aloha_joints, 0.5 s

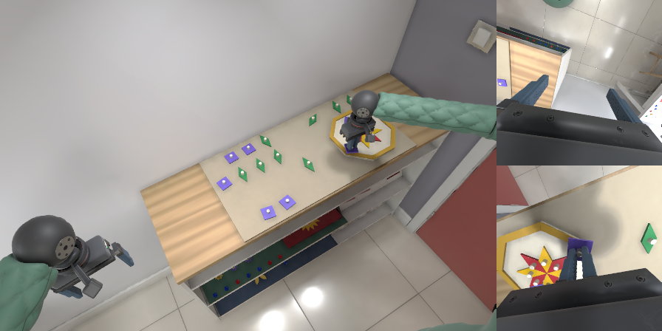R joints 44 68 -55 107 72 -86 44, 684 -477 75, 0 0 -100, 17 99 0, 11. L joints 82 72 -75 122 91 -97 49, 626 395 324, 0 0 -100, 0 100 0, 110. Torso joints 800. Base. Camera 264 186 990, 51 -26 -82, -55 -83 -8
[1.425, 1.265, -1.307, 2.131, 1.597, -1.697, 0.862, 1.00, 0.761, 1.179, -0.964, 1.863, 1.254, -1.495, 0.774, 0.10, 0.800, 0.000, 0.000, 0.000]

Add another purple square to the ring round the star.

[1.426, 1.265, -1.307, 2.131, 1.597, -1.697, 0.862, 1.00, 0.759, 1.238, -0.935, 1.634, 1.321, -1.433, 0.730, 0.00, 0.800, 0.000, 0.000, 0.000]
